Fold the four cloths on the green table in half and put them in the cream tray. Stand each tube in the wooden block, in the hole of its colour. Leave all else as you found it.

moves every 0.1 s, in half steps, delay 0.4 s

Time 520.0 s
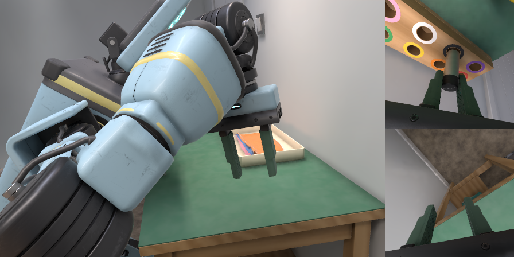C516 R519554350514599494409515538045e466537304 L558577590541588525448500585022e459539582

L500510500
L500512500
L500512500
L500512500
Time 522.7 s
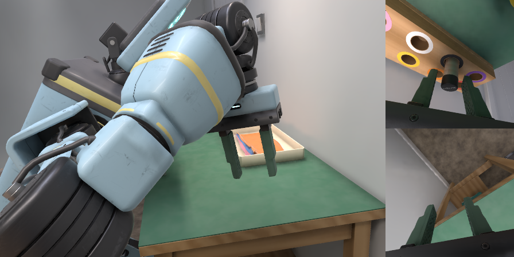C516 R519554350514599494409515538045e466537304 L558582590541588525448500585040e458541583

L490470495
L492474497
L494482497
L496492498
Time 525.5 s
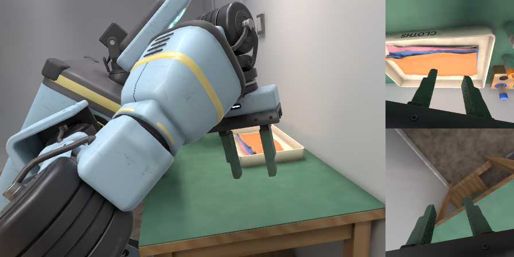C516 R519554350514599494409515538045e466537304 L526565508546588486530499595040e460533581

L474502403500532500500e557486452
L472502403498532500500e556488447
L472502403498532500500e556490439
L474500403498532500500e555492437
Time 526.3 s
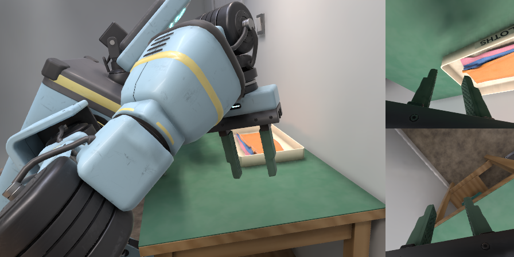C516 R519554350514599494409515538045e466537304 L515566466534588467570499571040e483527562

L477516425498522500500
L483514448498514500500
L493508473
L499502492500502500500
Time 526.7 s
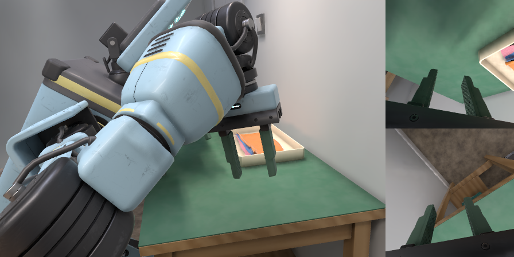C516 R519554350514599494409515538045e466537304 L509568445526588460584499554040e494525547

hold
hold
B499500500
B493504500
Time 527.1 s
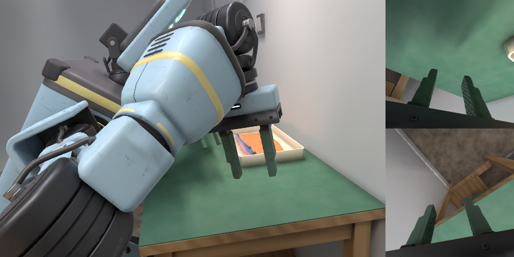C516 R519554350514599494409515538045e466537304 L506570436522588458589500546040e500526536

B482511500
B470519500
B459526501
B452530501
B450531501
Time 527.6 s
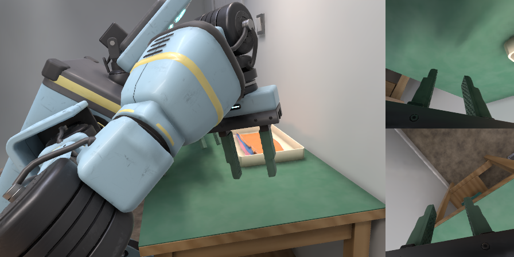C516 R518554350514599494409515538045e465537304 L505570436522588458589500546040e499526537

B452530500
B456527500
B465522501
B477515501
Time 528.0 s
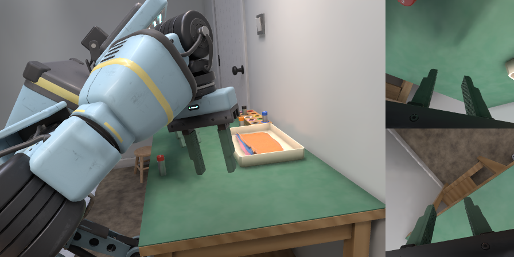C516 R501554359514599494409515538045e448537313 L488570445522588458589500546040e481526545

B489506500
hold
hold
hold
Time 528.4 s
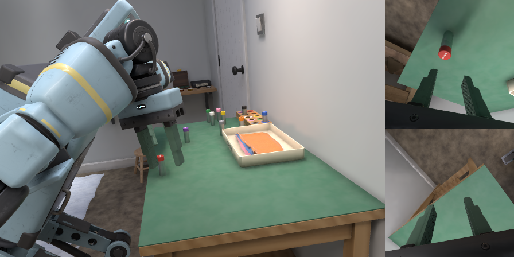C516 R482553368514599494409515538045e428537322 L469570454522588458589500546040e461526555

hold
hold
hold
hold
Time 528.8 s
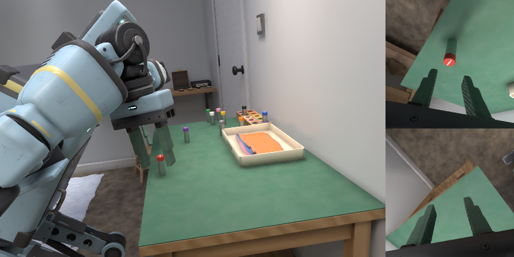C516 R478554370514599494409515538045e425537324 L465570456522588458589500546040e458526556

hold
L500508498
L500516496
L499526494
L499534492500502500500
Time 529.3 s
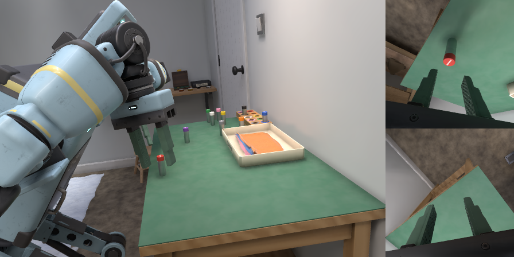C516 R478554370514599494409515538045e426537324 L465570456522588458589500546040e458526556

L501538492
L503536490
L505534488
L505532486
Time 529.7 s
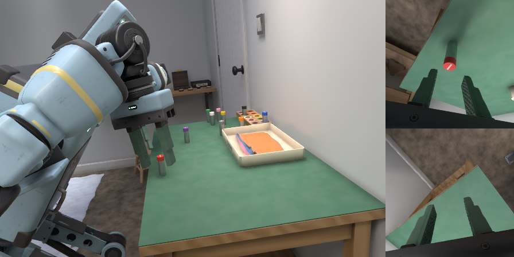C516 R478554370514599494409515538045e425537324 L465574455522588458589500546040e459528556

L505528488
L505520492
L502510496
hold
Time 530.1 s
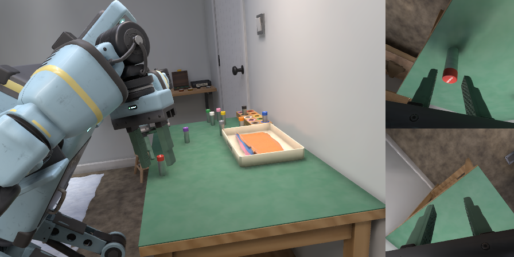C516 R478554370514599494409515538045e425537324 L466582453522588458589500546040e461533554

hold
hold
L500500500498500500496
hold
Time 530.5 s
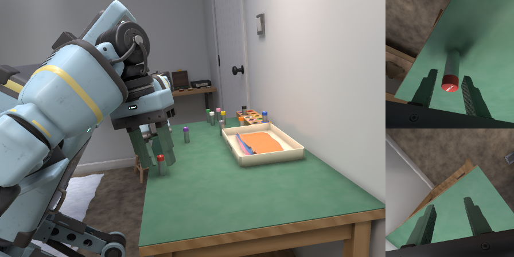C516 R478554370514599494409515538045e425537324 L467585451522588458589500546040e462535552

L500500500500500500496
L500498500500500500496
hold
L500500500500500500496
hold
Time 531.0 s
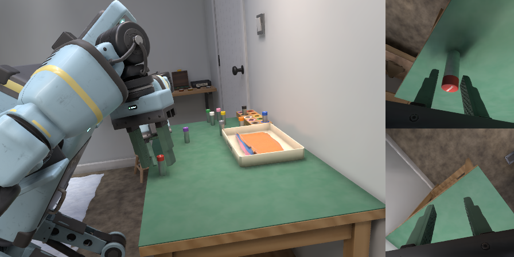C516 R478554370514599494409515538045e425537324 L466585451522588457589500546035e462536552

L500500500500500500496
hold
L500500500500500500496
hold
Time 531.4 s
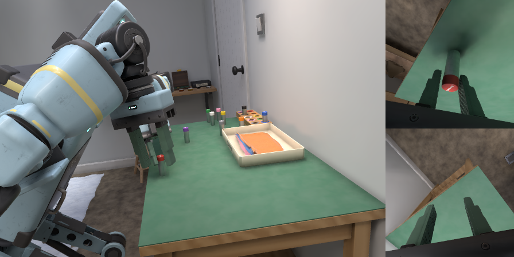C516 R478554370514599494409515538045e425537324 L466585451522588457589500546028e462536552

L500500500500500500496
hold
L500500500500500500496
hold
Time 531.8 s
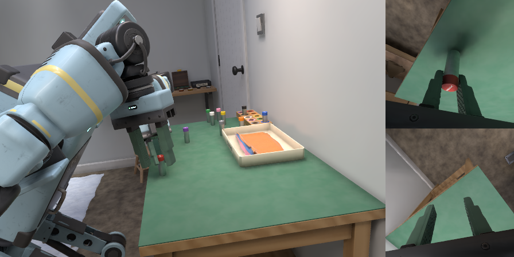C516 R478554370514599494409515538045e425537324 L466585451522588457589500546022e462536552

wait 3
L500486500
L502472500
L506454503502498502500
Re500500500 L510444505502496502500e492460503
L517440510500490500500
L526442517500484500500
L534444522500480500500
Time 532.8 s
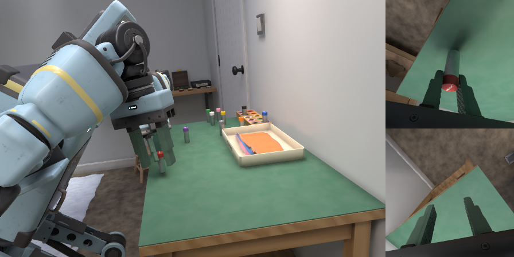C516 R478554370514599494409515538045e425537324 L467581451522588457589500546022e462534552

L534448520500480500500
L528458517500484500500
L519472512500488500500
L509484507
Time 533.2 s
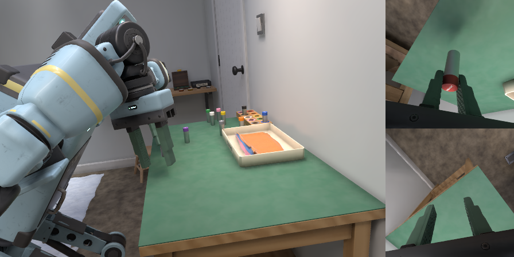C516 R478554370514599494409515538045e425537324 L471569454525588460585501553022e460527553

L504494502
hold
hold
hold
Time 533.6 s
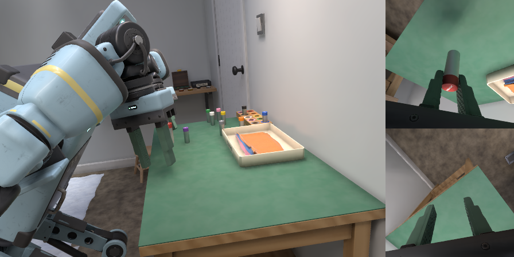C516 R478554370514599494409515538045e425537324 L476561457529588462578501562022e458522555

B502503500
B504507500
B507513500
B509518500
B512523499
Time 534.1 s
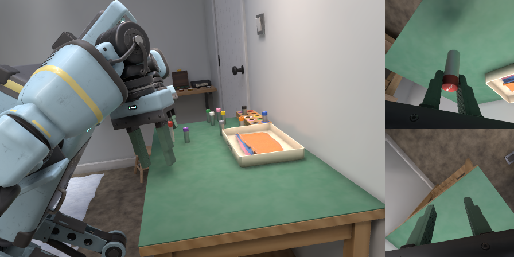C516 R478554370514599494409515538045e425537324 L476560457529588462578500562022e458522555

B514528499
B516531499
B517533500
B518535499
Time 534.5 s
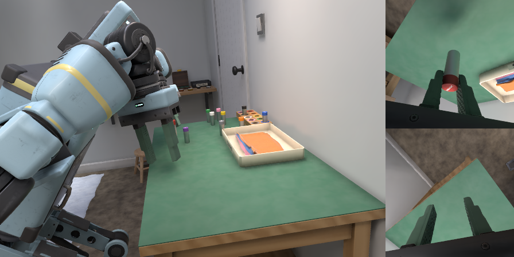C516 R480554376514599494409515538045e427537329 L479560464529588462578500562022e460522560

B519537499
B519537499
B519537500
B519536499
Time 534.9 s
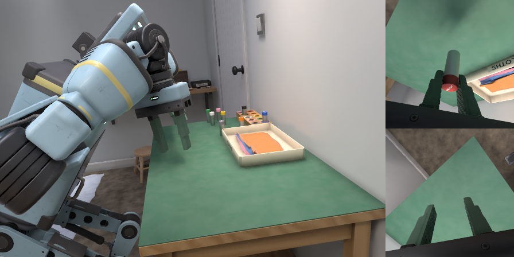C516 R486554390514599494409515538045e432537342 L484560478529588462578501562022e465522573

B517533499
B515530499
B513526500
B512522500
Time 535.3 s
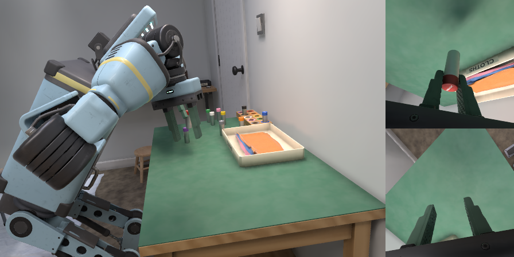C516 R492554407514599494409515539045e439537358 L491560494529588462579501562022e472522590

B509517500
B506512500
B504507500
hold
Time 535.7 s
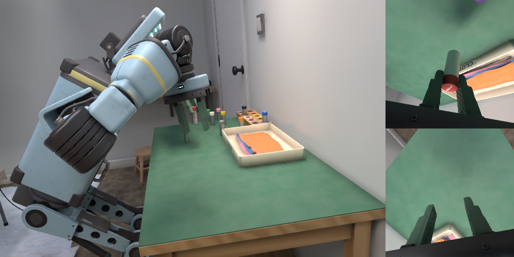C516 R497554420514599494409515539045e444537372 L496560507529588462579501562022e477522603

hold
hold
hold
hold
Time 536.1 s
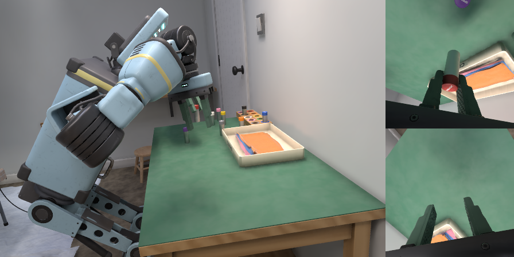C516 R499554425514599494409515539045e446537378 L498560512529588462579501562022e480522609

hold
hold
L508500517500494500500
L521500536500486500500
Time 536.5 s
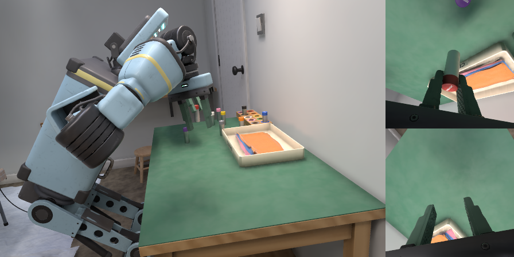C516 R499554424514599494409515539045e446537378 L498560511529588462579500562022e480522609

L532500559500478500500
L541500574500472500500
L546500581500470500500
L548502581502468500500
L549502579502470500500e474500544
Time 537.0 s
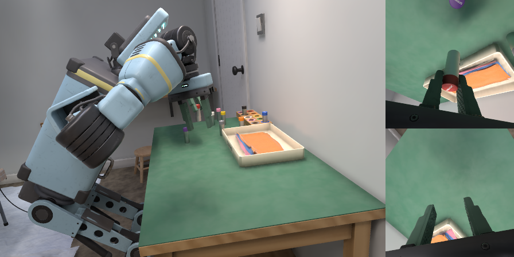C516 R499554424514599494409515539045e446537378 L500560515531588464576501565022e479522612

L549500579500472498500
L552498580500472498500
L556500582502472500500
L556500580502472500500
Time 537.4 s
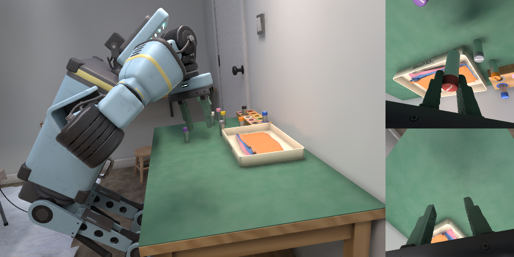C516 R499554424514599494409515539045e446537378 L510560532538588471560501580022e474524623

L556500580500474500500
L558500582500474500500
L558502582500474500500e486504517
L558500580500472498500e489500513
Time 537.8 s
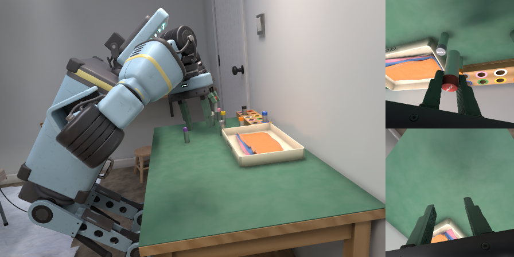C516 R499554424514599494409515539045e446537378 L521560549543588480542500591022e469525631

L558498580500472498500e491498509
L558500580500472500500e495502506
L556502580502474500500
L556500582502474500500
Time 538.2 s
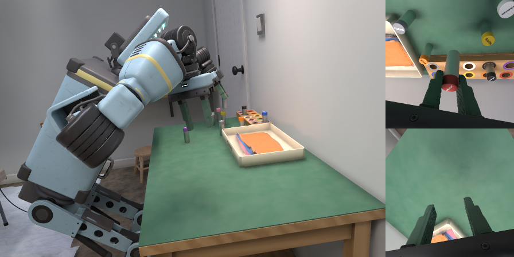C516 R499554424514599494409515539045e446537378 L533561567546588489523500597022e466527636

L557500578500474498500
L555502572500476498500
L552506561502478500500
L552512547502484500500
